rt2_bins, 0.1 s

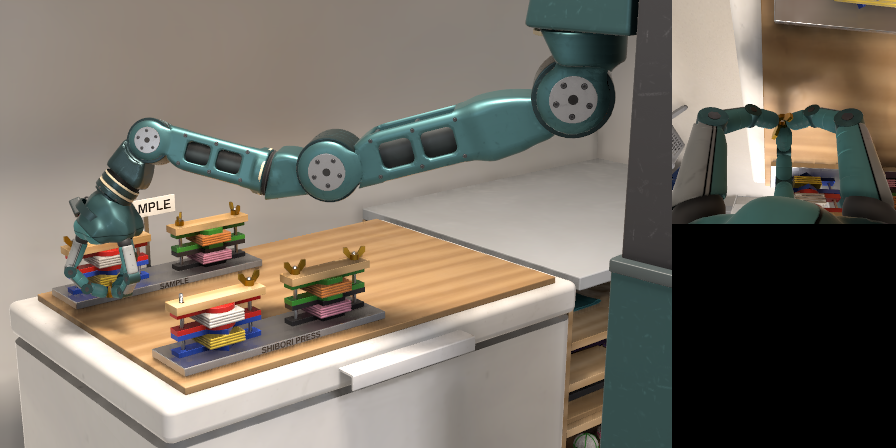R 595 403 60, 0 0 -100, -52 -86 0, 9, tips 0 -16 137, 11 6 137, -9 5 135. Base. Camera -779 1239 618, 70 -66 -27, -69 -73 -1

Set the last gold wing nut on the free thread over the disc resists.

0 128 128 136 128 128 128 255 128 128 128 128 128 128 128 128 128 128 128 128
